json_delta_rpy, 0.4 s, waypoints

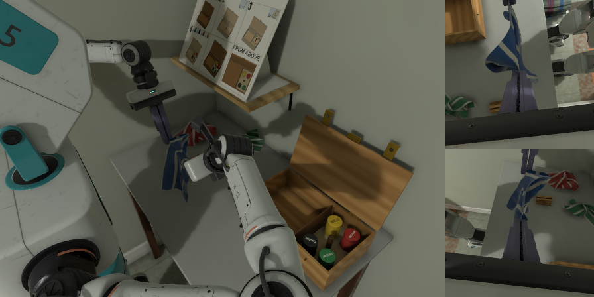R 390 -4 268, -1 71 -70, 100 1 0, 2. L 389 154 272, 0 -35 -94, -100 -1 0, 3. Base. Camera 143 -538 818, 41 65 -64, 82 -58 -5

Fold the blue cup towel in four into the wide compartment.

{"right": {"position": {"x": 0.1, "y": -0.6, "z": 0.2}, "rotation": {"roll": 0.3, "pitch": 0.0, "yaw": -0.1}, "grip": 0.00}, "left": {"position": {"x": -0.1, "y": 3.7, "z": 0.0}, "rotation": {"roll": 0.2, "pitch": 0.1, "yaw": -0.5}, "grip": 0.04}, "base": {"forward": -0.4, "left": 0.1, "turn_left": 0.0}}
